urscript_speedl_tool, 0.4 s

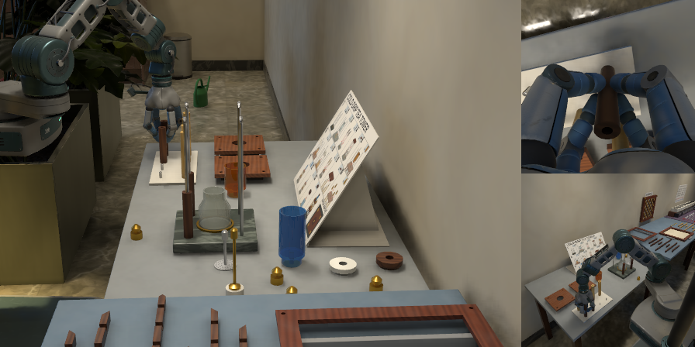R -291 669 2100, 0 100 0, 81 0 58, 15, tips 0 -17 156, 16 0 157, 0 17 157, -18 0 156. Base. Camera 1459, 0 35 94, 100 0 0

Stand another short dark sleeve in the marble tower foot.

speedl(in_tool([0.000, 0.000, -0.162, 0.00, 0.00, 0.00]), a=5)
rq_move(255)
set_thumb([0.000, 0.000, 0.000])
set_index([0.000, 0.000, 0.000])
set_middle([0.000, 0.000, 0.000])
set_ring([0.000, 0.000, 0.000])
set_base([0.000, 0.000, 0.000])
